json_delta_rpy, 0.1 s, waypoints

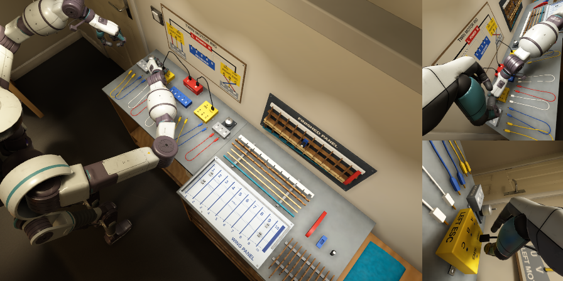R 896 202 54, 74 17 -66, -2 97 23, 19, tips 22 30 153, 23 84 155, 9 54 92. L 691 262 337, 0 0 -100, -71 71 0, 7, tips 24 -38 133, 27 -78 135, 8 -54 93. Base. Camera 286 -821 1421, 30 31 -90, 70 -71 -1

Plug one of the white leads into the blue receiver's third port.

{"right": {"position": {"x": 0.0, "y": -0.4, "z": -1.2}, "rotation": {"roll": -0.7, "pitch": 0.2, "yaw": 0.0}, "grip": 0.12, "thumb": {"thumb_x": -1.0, "thumb_y": 4.0, "thumb_z": -0.8}, "index": {"index_x": -0.6, "index_y": -1.7, "index_z": 0.4}, "middle": {"middle_x": 0.0, "middle_y": 0.1, "middle_z": 1.4}}, "left": {"position": {"x": 0.2, "y": -0.3, "z": -0.8}, "thumb": {"thumb_x": 0.1, "thumb_y": -0.1, "thumb_z": 0.0}, "index": {"index_x": 0.1, "index_y": -0.5, "index_z": 0.3}, "middle": {"middle_x": 0.5, "middle_y": -0.6, "middle_z": -0.3}}, "base": {"forward": -0.1, "left": -0.1, "turn_left": 0.0}}
